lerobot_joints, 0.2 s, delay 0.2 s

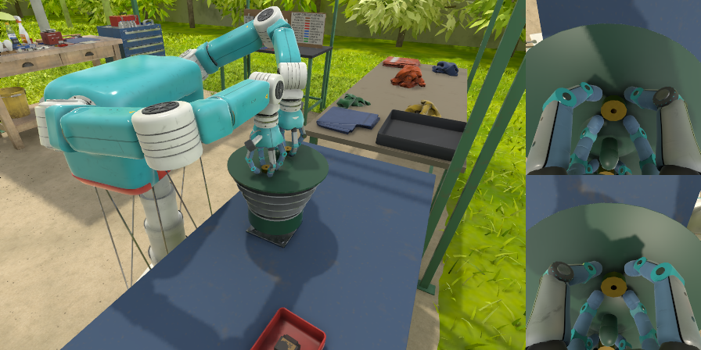R joints 96 36 -73 97 98 -90 -47, 430 -56 267, 2 0 -100, -61 79 -1, 38, tips 0 -26 123, 26 0 123, 0 26 123, -26 0 123. L joints 116 37 -103 91 -61 70 105, 456 69 268, 0 1 -100, 79 62 0, 38, tips 0 25 123, 26 0 123, 0 -26 123, -26 0 123. Torso joints 446. Base. Camera 629 -704 679, -26 80 -54, 95 31 1
{"right_j1.pos": 95.6, "right_j2.pos": 36.1, "right_j3.pos": -73.4, "right_j4.pos": 97.2, "right_j5.pos": 98.0, "right_j6.pos": -90.0, "right_j7.pos": -47.1, "right_grip.pos": 30, "right_thumb_x.pos": 0.0, "right_thumb_y.pos": -26.0, "right_thumb_z.pos": 122.9, "right_index_x.pos": 25.7, "right_index_y.pos": 0.0, "right_index_z.pos": 122.9, "right_middle_x.pos": 0.0, "right_middle_y.pos": 25.7, "right_middle_z.pos": 123.1, "right_ring_x.pos": -25.6, "right_ring_y.pos": 0.0, "right_ring_z.pos": 122.9, "left_j1.pos": 115.6, "left_j2.pos": 36.8, "left_j3.pos": -102.6, "left_j4.pos": 90.9, "left_j5.pos": -60.7, "left_j6.pos": 70.4, "left_j7.pos": 105.2, "left_grip.pos": 30, "left_thumb_x.pos": 0.0, "left_thumb_y.pos": 25.5, "left_thumb_z.pos": 122.6, "left_index_x.pos": 25.7, "left_index_y.pos": 0.0, "left_index_z.pos": 123.2, "left_middle_x.pos": 0.0, "left_middle_y.pos": -25.7, "left_middle_z.pos": 123.4, "left_ring_x.pos": -26.0, "left_ring_y.pos": 0.0, "left_ring_z.pos": 123.4, "t1.pos": 445.6, "forward.pos": 0.0, "left.pos": 0.0, "turn_left.pos": 0.0}

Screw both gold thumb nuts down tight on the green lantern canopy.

{"right_j1.pos": 94.1, "right_j2.pos": 35.6, "right_j3.pos": -71.4, "right_j4.pos": 96.9, "right_j5.pos": 97.1, "right_j6.pos": -91.5, "right_j7.pos": -94.3, "right_grip.pos": 30, "right_thumb_x.pos": 0.0, "right_thumb_y.pos": -26.1, "right_thumb_z.pos": 122.9, "right_index_x.pos": 25.3, "right_index_y.pos": 0.0, "right_index_z.pos": 122.8, "right_middle_x.pos": 0.0, "right_middle_y.pos": 25.5, "right_middle_z.pos": 122.9, "right_ring_x.pos": -25.7, "right_ring_y.pos": 0.0, "right_ring_z.pos": 122.9, "left_j1.pos": 120.3, "left_j2.pos": 35.4, "left_j3.pos": -109.4, "left_j4.pos": 90.5, "left_j5.pos": -54.4, "left_j6.pos": 66.0, "left_j7.pos": 148.9, "left_grip.pos": 30, "left_thumb_x.pos": 0.0, "left_thumb_y.pos": 25.6, "left_thumb_z.pos": 122.6, "left_index_x.pos": 25.5, "left_index_y.pos": 0.0, "left_index_z.pos": 123.2, "left_middle_x.pos": 0.0, "left_middle_y.pos": -25.1, "left_middle_z.pos": 122.8, "left_ring_x.pos": -26.1, "left_ring_y.pos": 0.0, "left_ring_z.pos": 123.4, "t1.pos": 445.2, "forward.pos": 0.0, "left.pos": 0.0, "turn_left.pos": 0.0}
